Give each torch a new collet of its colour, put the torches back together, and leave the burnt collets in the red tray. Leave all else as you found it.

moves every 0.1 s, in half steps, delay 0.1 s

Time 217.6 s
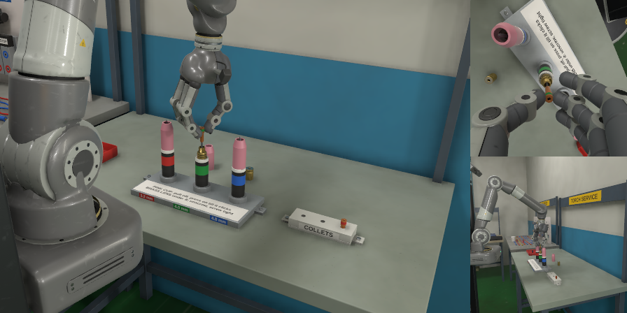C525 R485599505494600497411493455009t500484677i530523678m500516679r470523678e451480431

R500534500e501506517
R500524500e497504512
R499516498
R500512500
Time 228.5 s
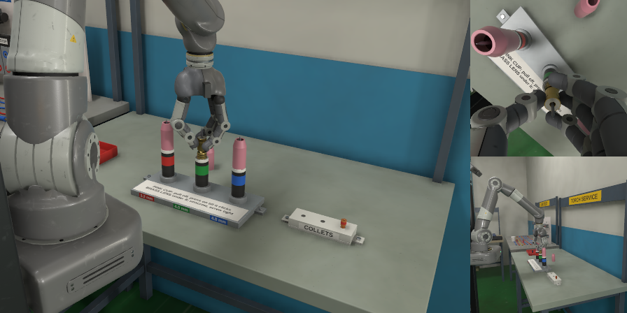C525 R484605505500600500599500516015t500485675i530508674m500523681r470507674e441480435

R501502502498600501500t500518492
R503502500498600501500
R503502500500602500500
R503502500500602500500t500517492i500501500m500470488r500501500
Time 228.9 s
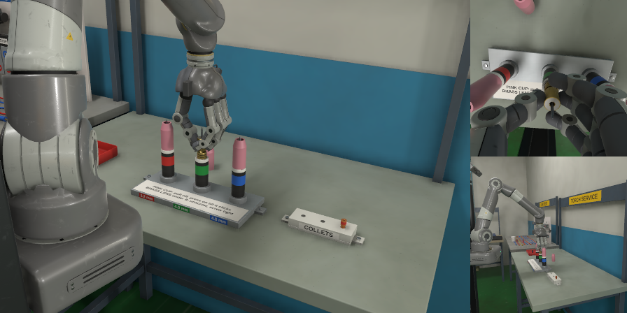C525 R484605505501600500582499442015t500484675i530508674m500522681r470507674e438481437

R503502500501604502500t500516493i500502501r500502501
R503502500501606502500
R504502499500606500500i500501500e474510518
R504502499498606501500
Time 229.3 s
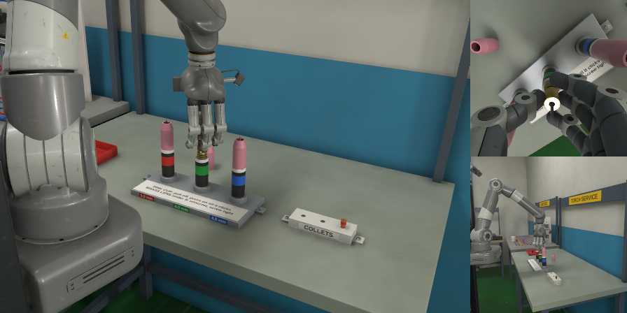C525 R485605506500600500515500401015t500484675i530510675m500522681r470509674e434482441

R503502498500608500500
R503502498500588500500
R502502499500546500500
hold
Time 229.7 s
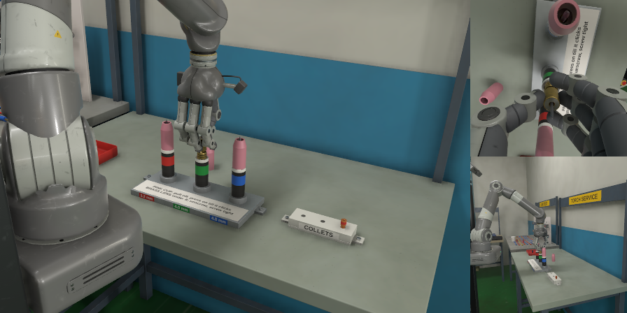C525 R486605506500600500457500410015t500484675i530510674m500522681r470509674e429484443

hold
R499502498t500514494m500476491
R498502497t500505498m500490497
R498502494500496500500t500499500i500501500m500501500
R497502492500494500500t500498500i500502500m500502500r500502500
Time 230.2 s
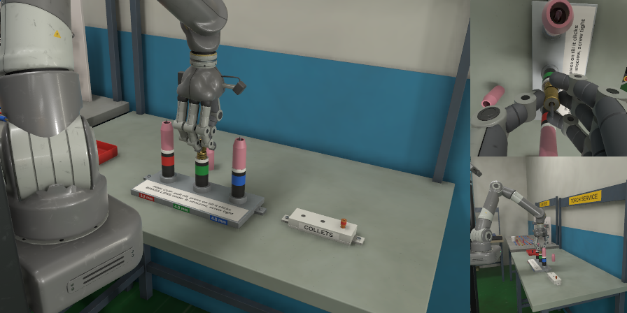C525 R486605505500600500455500411016t500483676i530510674m500522681r470509674e429484443

R497502492500484500500t500498500i500504500m500504500r500504500
R496502495501468502500t500498499i500505500m500505499r500505500
R499502498501434502500t500494499i500509502r500509502
R499500498500404500500t500494499i500508503m500501498r500509503
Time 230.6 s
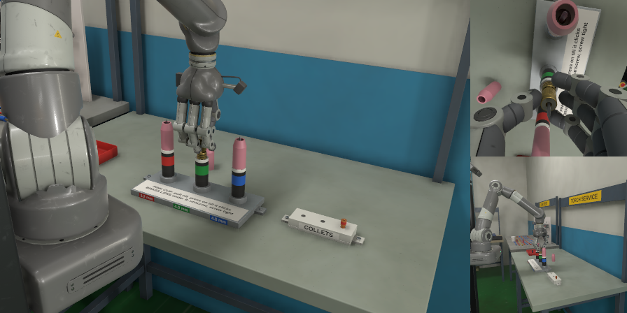C525 R485606505500600500472500404025t500478676i530514674m500526680r470513675e432483441

R499500498500394500500t500495500i500507503m500498499r500508503
R500500500500392500500t500498500i500505502m500498499r500505502
R501498502500394500500m500498499r500503501
R500498500500394500500t500501500r500502500
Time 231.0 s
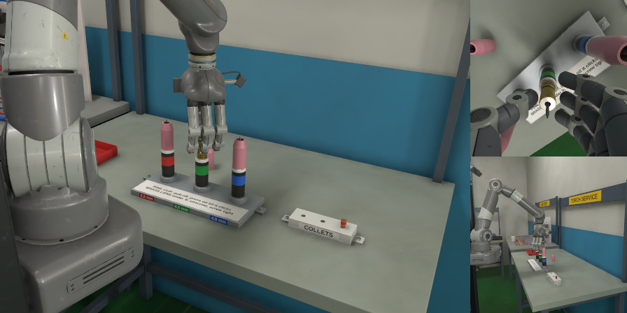C525 R485606505500600500551500414029t500473676i530523678m500526679r470522678e437481438

R499500498500396500500
R500500500500398500500r500501500
R500500500501400502500
R500500500501400502500
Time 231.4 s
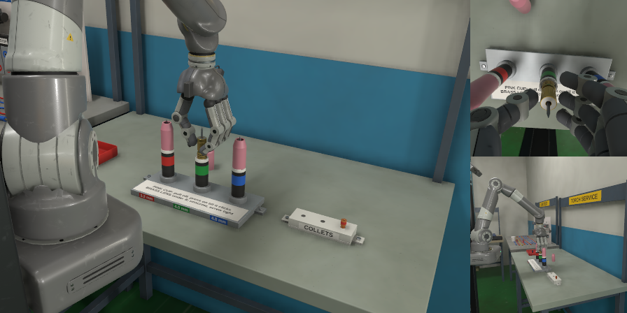C525 R485606505500600500597500476027t500474676i530523678m500524678r470523678e441481436

R500498500500400500500
R500498500500400500500
R500500500500400500500
R502500499500400500500
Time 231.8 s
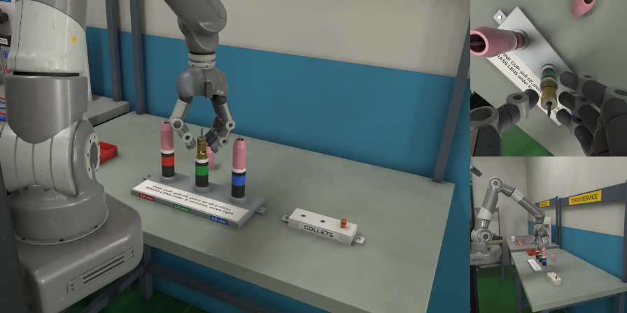C525 R485605505500600500586500550027t500474676i530523678m500524678r470524678e443480435

R502500499500398500500e504500499
R500500500500400500500
R498500501500400500500
R500500500500400500500
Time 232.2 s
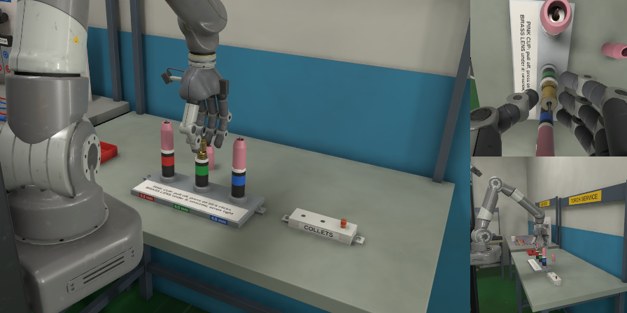C525 R485605505500600500535500594027t500474676i530523678m500524678r470524678e444480434

R502500499500400500500
R502500499500400500500
R500498500500400500500
R500498500500400500500
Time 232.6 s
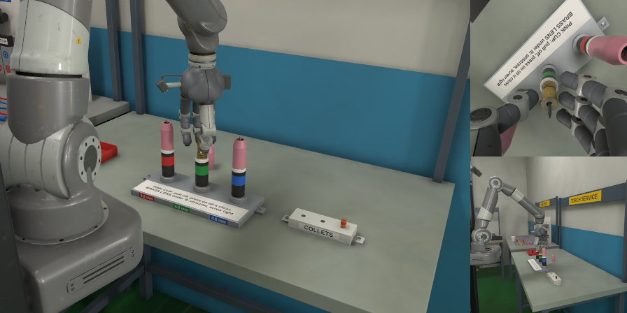C525 R485606505500600500451500587027t500474676i530523678m500524678r470524678e447480433

R500500500500400500500
R500500500500400500500
R500500500500400500500
R500500500500400500500
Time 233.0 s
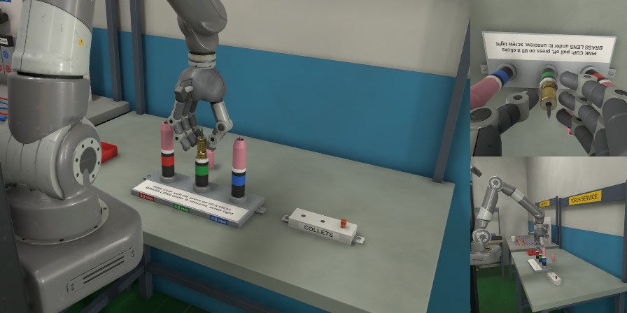C525 R485605505500600500404500528027t500474676i530523678m500524678r470524678e449480432

R500500500500404500500
R502500499500434500500
R500500500500474500500
hold
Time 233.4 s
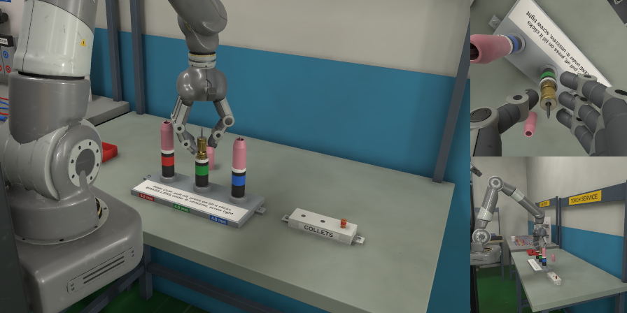C525 R485605505500600500404500473027t500474676i530523678m500524678r470524678e450480431

R500500500500500500500
hold
Rt500501500i500499500m500498500r500499500
Rt500509500i500491500m500490500r500490500
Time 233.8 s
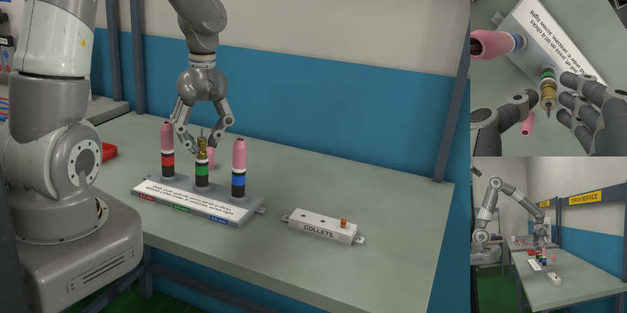C525 R485605505500600500405500470027t500474676i530523678m500524678r470524678e450480431

Rt500505499i500498500m500497499r500498500
R503500500500502500500t500500501m500498500r500499500
Rt500499500i500495500r500495500
R504500502500502500500i500496500m500499500r500495500
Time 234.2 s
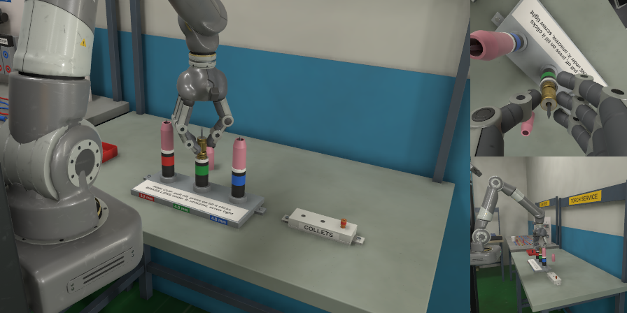C525 R485605505500600500404500471020t500478676i530520678m500521678r470520678e450480431

R506498501500502500500i500495500r500495500
R506500501500510500500t500509497i500497499m500494498r500497499
R503500500500524500500t500522491i500491496m500486495r500491496
R502500499500550500500t500533483i500485493m500478492r500484493
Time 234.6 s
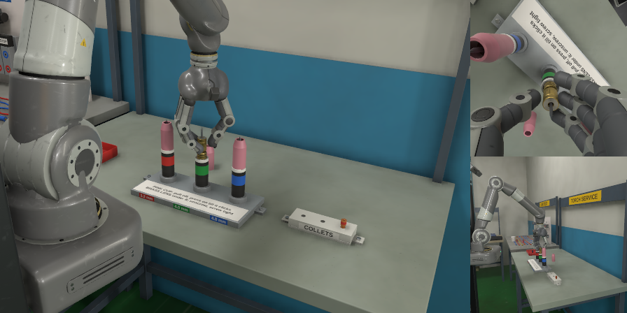C525 R486605505500600500403500477018t500481675i530514677m500522679r470513678e450480432

R502500499500580500500t500530483i500486493m500477491r500486493e488500504
R498498497500596500500t500528484i500490496m500473490r500490496
R495498497499598498500t500526486m500470489
R494498499499598498500i500498500
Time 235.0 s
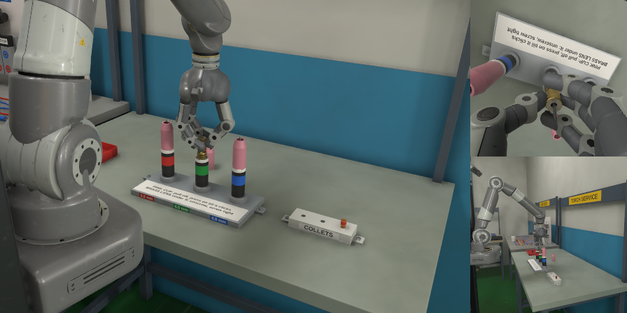C525 R487606504499600500404499528015t500487673i530500670m500525679r470499671e449480432

R494498499500596500500m500469488
R496498501502596499500m500469489
R496498501499598498500t500524488i500500501m500470489r500500501
R495498504499598498500t500522488i500501501r500501501
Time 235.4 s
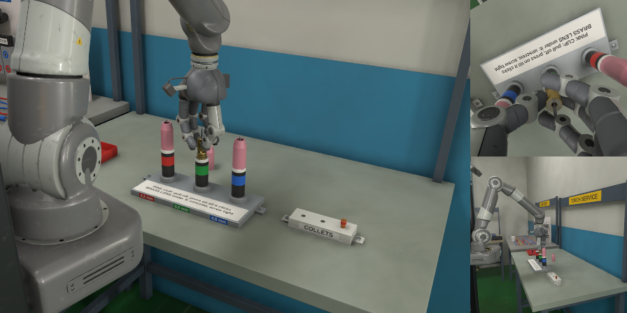C525 R486606503499600501457499590015t500487673i530498670m500525679r470497670e447480432

R495500504499596498500t500520489i500502501m500471489r500502501
R498500504499596498500t500519490i500502501m500473490r500503501
R498500504500598500500t500516492i500503502m500474491r500503502
R499500506500598500500t500516493r500503502e485502510
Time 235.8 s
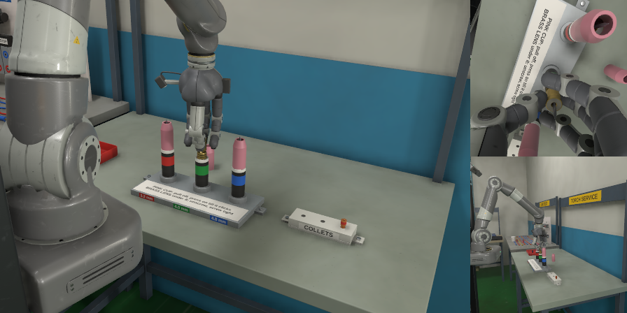C525 R484606503500600500529500596015t500487673i530500672m500525679r470499672e445480432

R501500504498600501500t500516493i500502501r500502501
R501500504497600500500t500516493m500475492
R502500503499600498500t500515493i500502500m500476492r500501500
R501500502500602500500t500514494i500502501m500478493r500502501
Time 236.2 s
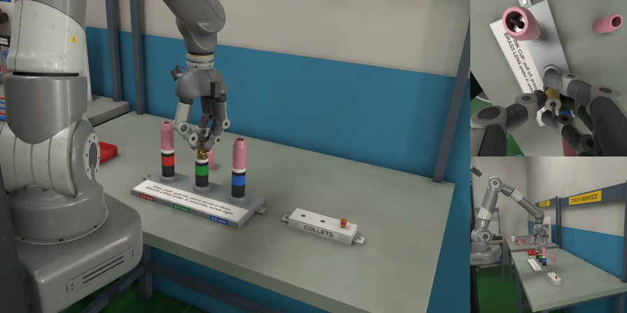C525 R484605504500600500582500557015t500486674i530502673m500524679r470501673e443480434

R501502502500602500500t500514494i500502501
R504502502498602501500t500513494r500502501
R503500500498602501500
R503502500500600500500t500512495i500501501m500479493
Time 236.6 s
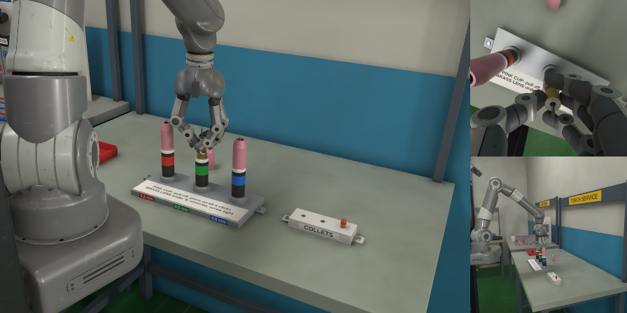C525 R484605505500600500596500474015t500485674i530504674m500524680r470503674e440481436

R504502499500602500500e480504513
R504502499500604500500i500501500r500501500
R504502499497606500500m500480493
R503502498498606501500t500512495i500501500m500481493
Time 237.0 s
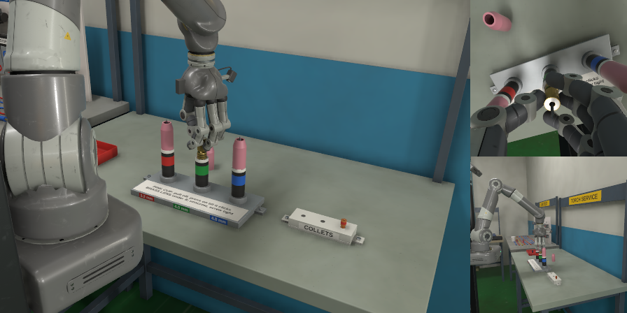C525 R485605506500600501558500419015t500485675i530505675m500523680r470503674e437481438

R503502498500608500500
R503502498500608500500t500514494i500499500m500479493r500499500
R502502496500598500500
R500502497500558500500
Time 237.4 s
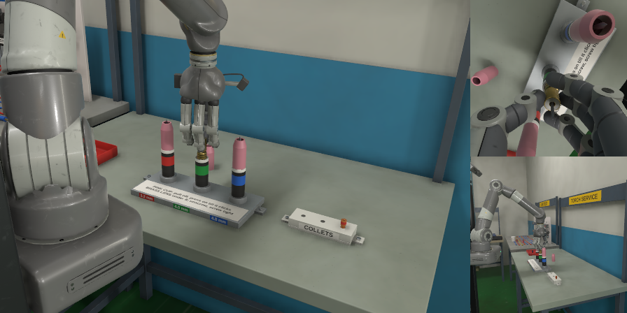C525 R486605506500600500471500404015t500485675i530505674m500523680r470504674e431483443

R499502498500520500500
hold
hold
R498502497t500509496m500485495
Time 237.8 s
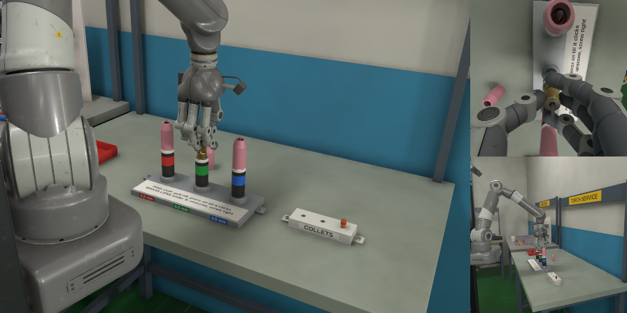C525 R486605506500600500455500411015t500485675i530504674m500523680r470503674e430484443

R498502497498498501500t500503499m500496499
R495502494t500499500i500501500m500501500r500501500
R495502491500496500500t500498500i500503500m500503500r500503500
R497502492500484500500t500498500i500504500m500504500r500504500
R496502495500468500500t500498500i500506501m500505500r500506501
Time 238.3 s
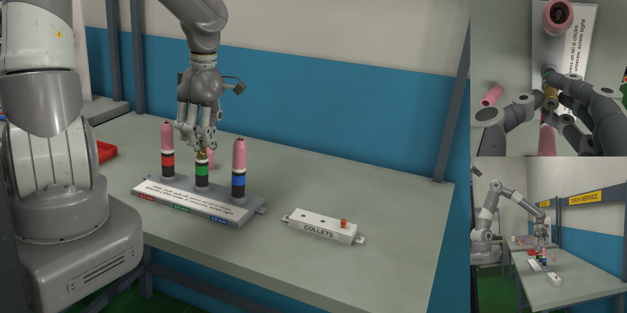C525 R485605505500600500458500409022t500480676i530506674m500525680r470505674e431483442

R498502497500436500500t500494499i500514502m500503499r500515502
R499500498500408500500t500493500i500514503m500499499r500515503
R502498499500396500500t500493500i500511503m500496499r500512503
R500498500500394500500t500498500i500506502
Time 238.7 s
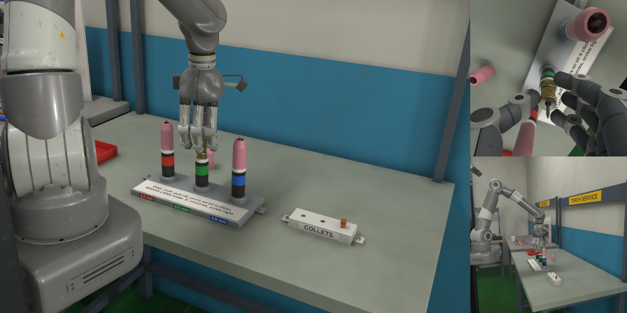C525 R485606505500600500510500401030t500474676i530519677m500528679r470519677e435482439

R500500500500396500500t500501500r500503501
R500500500500398500500i500502500
R500500500500400500500
R500500500500400500500r500501500
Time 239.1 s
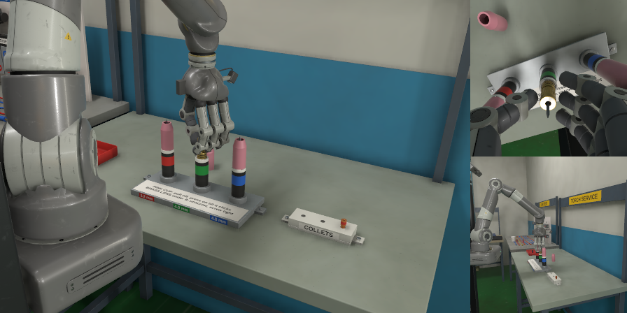C525 R485606505500600500578500438028t500473676i530523678m500525679r470523678e439481437

R500500500501400502500
R500500500501400502500
R500500500500400500500
R500500500500398500500
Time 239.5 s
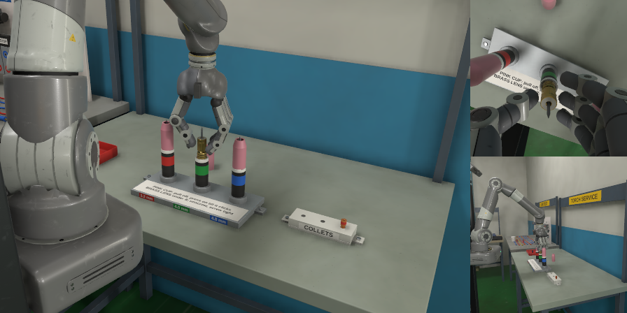C525 R485606505500600500600500501028t500474676i530524678m500525679r470524678e442480436

R500500500500400500500
R502500499500400500500
R502500499500400500500e503500498
R500500500500400500500
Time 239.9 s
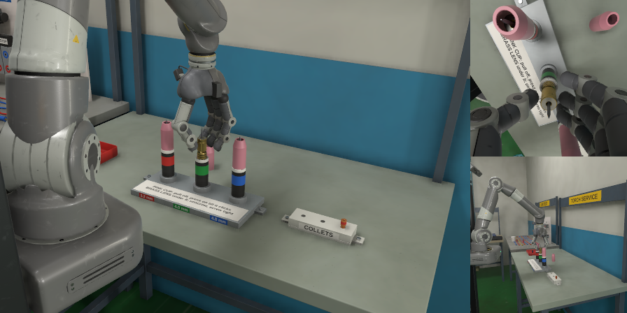C525 R485606505500600500564500577028t500474676i530524678m500525679r470524678e444480434

R497500500500400500500
R500498500500400500500
R502498499500400500500
R500500500500398500500
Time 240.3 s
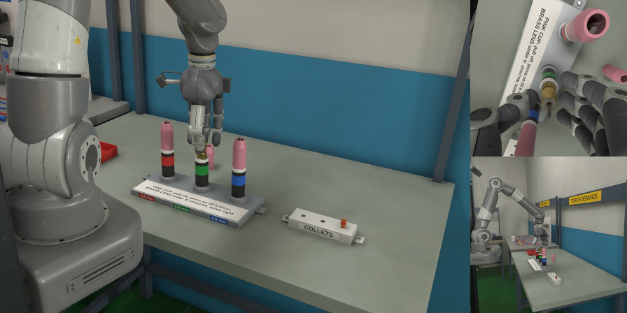C525 R485606505500600500492500600028t500474676i530524678m500525679r470524678e446480433

R500500500500398500500
R500500500500400500500
R500500500500400500500
R500500500500400500500
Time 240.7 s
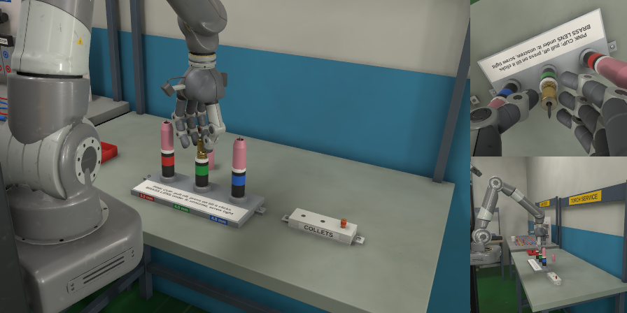C525 R485606505500600500424500565028t500474676i530524678m500525679r470524678e448480432

R500500500500400500500
R500500500500402500500
R500500500500402500500
R500500500500426500500
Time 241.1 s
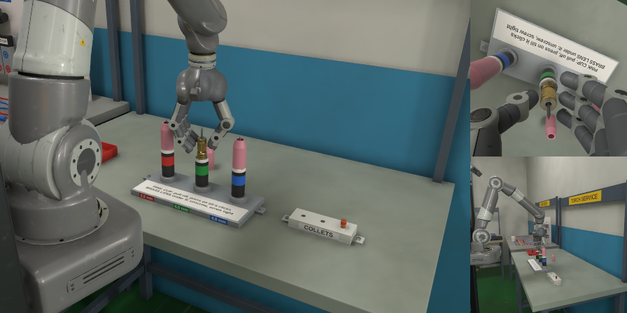C525 R485606505500600500400500495028t500474676i530524678m500525679r470524678e450480431

R500500500500466500500
R500500500500492500500
hold
hold
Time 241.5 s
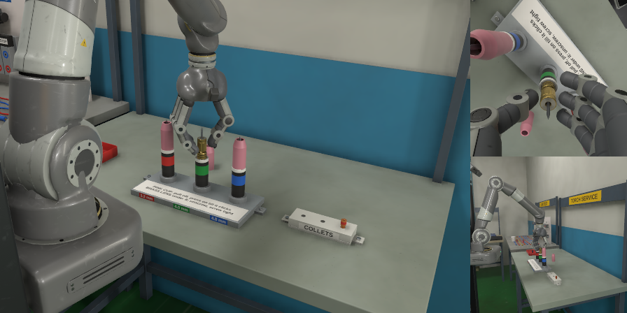C525 R485606505500600500405500470028t500474676i530524678m500525679r470524678e450480431

Rt500508500i500492500m500494499r500492500
R502500499t500511500i500490500r500490500
R503500500500502500500t500506500i500495500m500494500r500495500
R503500500t500498500i500495500m500499500r500495500
R503500500500502500500t500512495i500495498m500492497r500494498
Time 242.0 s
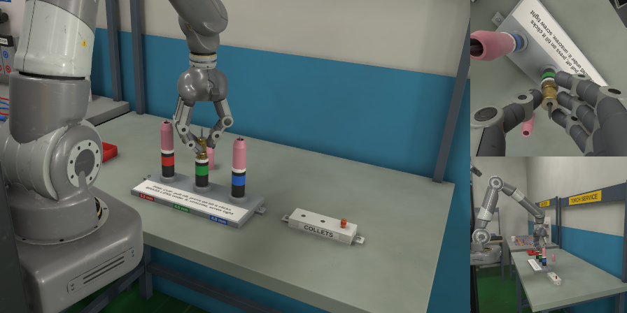C525 R486606505500600500404500471019t500479676i530516678m500521679r470516678e450480431

R506500501500504500500t500526488i500488495m500485494r500488495
R506500501500514500500t500535480i500484492m500479491r500484492
R502498499500530500500t500531483m500477491
R496498498500560500500i500492497m500471489r500492497e487498503
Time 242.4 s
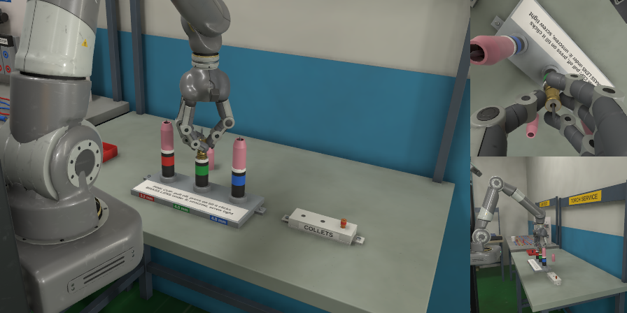C525 R487606505500600500401500483015t500487673i530501671m500525679r470500671e451480432

R495498497500588500500t500527485
R495496497499598498500t500526486
R494496499499598498500t500525487i500500501r500500501
R494498499500598497500t500523488i500502501m500471489r500502501
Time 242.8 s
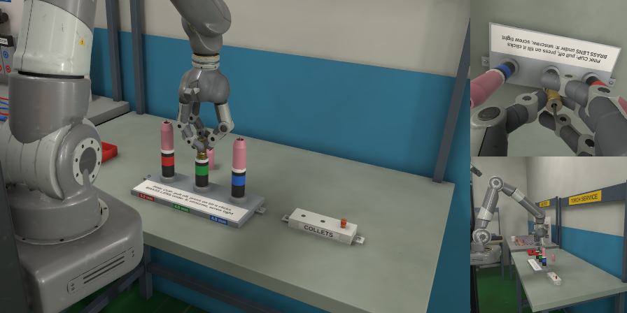C525 R487606504499600500409500542015t500487674i530497670m500525679r470497671e449480433

R496498501500598497500t500521490i500503502m500472491r500503502
R496498501500598500500t500519491i500504502m500475492r500504502
R497498502500598500500t500517492
R497498502499596498500t500516493i500503501m500477492r500503501
